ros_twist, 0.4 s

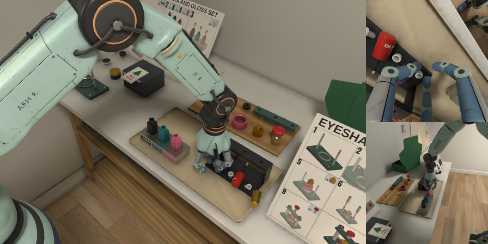R 507 -114 33, 0 0 -100, -39 92 0, 27, tips 0 -22 147, 18 11 146, -18 10 147. Base. Camera 50 -519 766, 48 55 -68, 76 -65 0

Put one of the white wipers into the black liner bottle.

twist: {linear: {x: 0.030, y: 0.006, z: -0.004}, angular: {x: 0.00, y: 0.00, z: 0.00}}
gripper: {position: 0.027}
thumb: {thumb_x: 0.000, thumb_y: 0.000, thumb_z: 0.000}
index: {index_x: -0.002, index_y: -0.001, index_z: 0.000}
middle: {middle_x: 0.000, middle_y: 0.000, middle_z: 0.000}
cmd_vel: {linear: {x: 0.000, y: 0.000}, angular: {z: 0.000}}
